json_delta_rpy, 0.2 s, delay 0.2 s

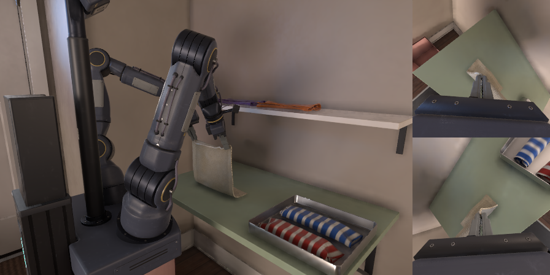R 463 -78 231, 46 0 -89, -62 -71 -33, 4. L 465 131 230, 46 0 -89, 62 -71 32, 2. Base. Camera -252 -786 489, 64 74 -22, 76 -65 -1

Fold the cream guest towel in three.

{"right": {"position": {"x": 14.5, "y": 0.8, "z": 0.3}, "grip": 0.01}, "left": {"position": {"x": 14.8, "y": 0.0, "z": 0.6}, "grip": 0.01}, "base": {"forward": -15.1, "left": 0.0, "turn_left": 0.1}}
